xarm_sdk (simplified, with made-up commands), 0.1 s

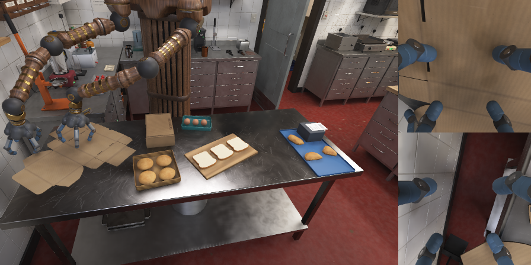R 834 -478 915, -4 -30 -95, 10 95 -30, 110, tips 0 -65 179, 65 0 179, 0 65 179, -64 0 179. L 701 -255 915, 15 -17 -97, -63 74 -23, 109, tips 0 64 179, 64 0 179, 0 -65 179, -65 0 178. Base. Camera 1481 673 1723, -78 -19 -59, -26 96 4
right.set_servo_cartesian([834.0, -478.5, 914.8, -162.3, -0.5, 173.9])
right.set_gripper_position(479)
right.move_thumb(0.0, -64.5, 179.2)
right.move_index(64.7, -0.1, 178.7)
right.move_middle(-0.1, 65.2, 179.3)
right.move_ring(-64.3, 0.1, 178.6)
left.set_servo_cartesian([701.3, -254.8, 915.5, -166.9, 0.3, -139.4])
left.set_gripper_position(475)
left.move_thumb(0.0, 64.2, 178.9)
left.move_index(64.5, 0.0, 178.9)
left.move_middle(-0.1, -64.7, 178.6)
left.move_ring(-64.6, 0.0, 178.4)
base.move(0.0, 0.0, 0.0)

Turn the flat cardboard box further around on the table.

right.set_servo_cartesian([849.0, -466.2, 915.9, -162.3, -0.1, 175.4])
right.set_gripper_position(502)
right.move_thumb(0.0, -65.0, 179.0)
right.move_index(64.9, -0.1, 179.3)
right.move_middle(-2.1, 70.2, 179.3)
right.move_ring(-65.3, 0.1, 178.7)
left.set_servo_cartesian([700.9, -256.0, 910.3, -165.2, 0.1, -139.0])
left.set_gripper_position(498)
left.move_thumb(0.0, 68.9, 180.1)
left.move_index(64.2, 0.0, 179.0)
left.move_middle(-0.1, -65.4, 178.7)
left.move_ring(-64.9, -0.4, 178.7)
base.move(0.0, 0.1, 0.0)
